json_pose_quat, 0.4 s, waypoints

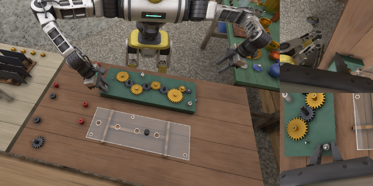R 390 -230 902, 0 42 -91, 100 -1 0, 28. L 259 373 950, -4 -37 -93, 100 -9 0, 48. Base. Camera 809 -50 1559, -51 0 -86, -4 100 2
{"right": {"position": [0.390, -0.230, 0.902], "rotation": [0.153, -0.692, -0.688, -0.154], "gripper": 0.028}, "left": {"position": [0.259, 0.373, 0.950], "rotation": [0.127, 0.725, 0.662, -0.142], "gripper": 0.048}, "base": [0.000, 0.000, 0.000]}

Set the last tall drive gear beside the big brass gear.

{"right": {"position": [0.393, -0.232, 0.924], "rotation": [0.151, -0.698, -0.682, -0.155]}}
